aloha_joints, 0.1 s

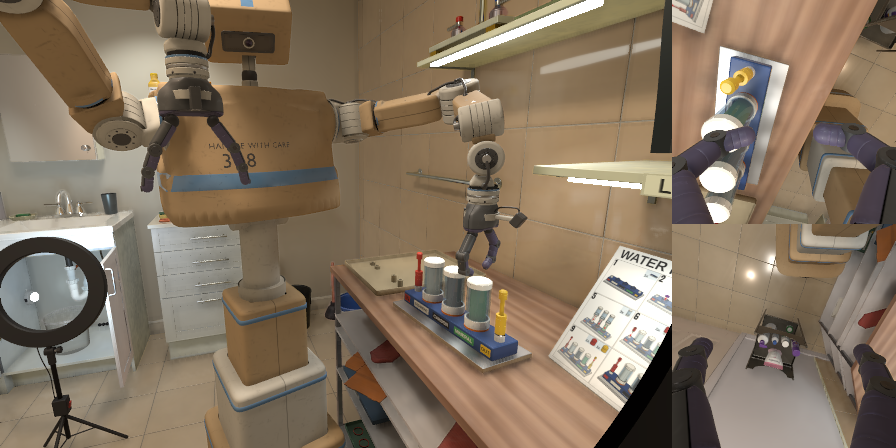R joints 134 28 -95 121 -83 41 94, 293 -187 1235, 0 0 -100, 0 100 0, 126, tips 0 -74 146, 0 74 147. L joints 102 35 -115 86 -72 11 -122, 436 319 1016, 0 0 -100, 14 -99 0, 47, tips 0 32 130, 0 -32 131. Torso joints 625. Base. Camera 896 -298 1286, -84 50 -22, 52 85 -2
[1.777, 0.619, -2.014, 1.496, -1.256, 0.184, -2.128, 0.38, 0.000, 0.032, 0.130, 0.000, -0.032, 0.131, 2.336, 0.480, -1.655, 2.106, -1.449, 0.716, 1.643, 1.00, 0.000, -0.074, 0.146, 0.000, 0.074, 0.147, 0.625, 0.000, 0.000, 0.000]

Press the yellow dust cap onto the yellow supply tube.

done
